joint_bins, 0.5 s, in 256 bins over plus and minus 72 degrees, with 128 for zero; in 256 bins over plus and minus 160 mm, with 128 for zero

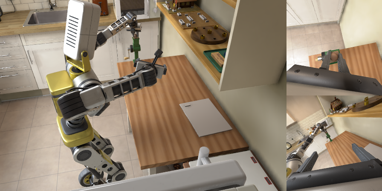R joints 37 139 -21 125 24 51 -66, 323 -225 1292, 50 81 -30, 80 -56 -20, 110. L joints 86 45 -54 42 -138 87 40, 604 563 1063, 30 39 -87, 78 -62 0, 22. Torso joints 412. Base. Camera -121 -1063 1854, 34 71 -62, 89 -45 -2

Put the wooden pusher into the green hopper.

128 128 128 128 128 128 128 255 128 128 128 128 128 127 128 116 128 128 128 128
